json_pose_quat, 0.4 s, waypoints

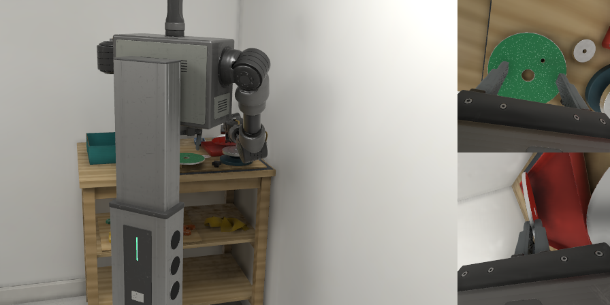R 691 66 95, 78 38 -50, -45 -22 -87, 6. L 444 158 81, 16 14 -98, 70 -72 1, 83. Base. Camera -1404 -827 651, 89 38 -27, 40 -91 4
{"right": {"position": [0.691, 0.066, 0.095], "rotation": [0.425, -0.736, 0.456, -0.264], "gripper": 0.006}, "left": {"position": [0.444, 0.158, 0.081], "rotation": [0.035, -0.921, -0.376, -0.099], "gripper": 0.083}, "base": [0.000, 0.000, 0.000]}

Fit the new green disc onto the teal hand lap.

{"right": {"position": [0.690, 0.067, 0.096], "rotation": [0.427, -0.734, 0.455, -0.266], "gripper": 0.000}, "left": {"position": [0.390, 0.172, 0.079], "rotation": [0.001, -0.844, -0.537, 0.000]}}
